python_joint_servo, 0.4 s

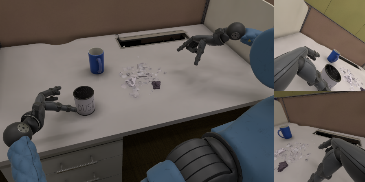R joints 89 46 -69 97 -106 51 -123, 667 -130 867, -4 58 -81, 100 8 0, 70, tips 17 -13 122, 29 103 125, 6 44 75, -13 40 67. L joints 14 61 14 92 114 -49 20, 586 441 860, 26 -89 -38, -96 -28 0, 96, tips 17 13 122, 29 -106 123, 6 -107 125, -18 -107 121. Torso joints 183. Camera -43 479 1449, 66 -34 -67, -41 -91 5
right.servo_j([1.547, 0.804, -1.208, 1.690, -1.843, 0.887, -2.143])
right.gripper.move(0.070)
right.move_thumb(0.017, -0.013, 0.122)
right.move_index(0.029, 0.103, 0.125)
right.move_middle(0.006, 0.044, 0.075)
right.move_ring(-0.013, 0.040, 0.067)
left.servo_j([0.238, 1.061, 0.239, 1.598, 1.997, -0.853, 0.351])
left.gripper.move(0.096)
left.move_thumb(0.017, 0.013, 0.122)
left.move_index(0.029, -0.106, 0.123)
left.move_middle(0.006, -0.107, 0.125)
left.move_ring(-0.018, -0.107, 0.121)
torso.move(0.183)

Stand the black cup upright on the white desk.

right.move_thumb(0.017, -0.012, 0.122)
right.move_index(0.029, 0.105, 0.124)
right.move_ring(-0.013, 0.040, 0.066)
left.servo_j([0.237, 1.066, 0.246, 1.597, 2.001, -0.858, 0.353])
left.move_middle(0.006, -0.106, 0.125)
left.move_ring(-0.018, -0.106, 0.121)
